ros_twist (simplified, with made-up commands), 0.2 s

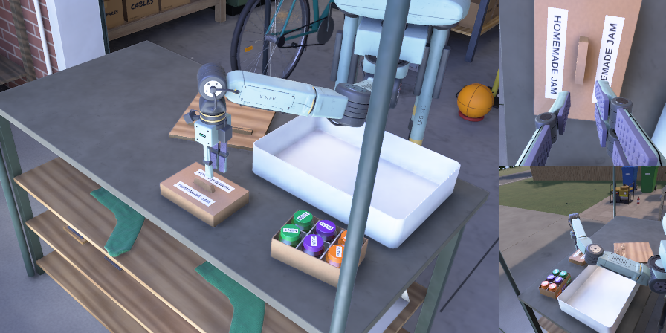R 738 -355 117, -1 1 -100, -96 27 1, 27. Base. Camera 1828 72 957, -78 -24 -58, -31 95 3

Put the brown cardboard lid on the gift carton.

twist: {linear: {x: -0.029, y: -0.113, z: -0.065}, angular: {x: -0.02, y: -0.01, z: -0.43}}
gripper: {position: 0.027}
cmd_vel: {linear: {x: 0.000, y: 0.000}, angular: {z: 0.00}}
